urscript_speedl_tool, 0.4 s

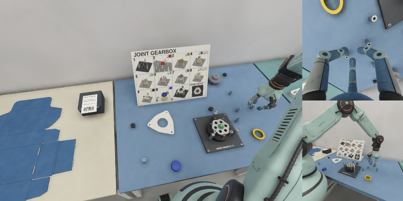R 540 617 433, -2 100 0, -61 -1 79, 28, tips 0 -22 147, 19 11 147, -19 11 147. Base. Camera 700, 0 80 60, 100 0 0

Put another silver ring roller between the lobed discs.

speedl(in_tool([-0.100, 0.007, 0.040, 0.02, 0.00, 0.00]), a=5)
rq_move(204)
set_thumb([0.000, 0.000, 0.000])
set_index([0.000, 0.000, 0.000])
set_middle([0.000, 0.000, 0.000])
set_base([0.000, 0.000, 0.000])
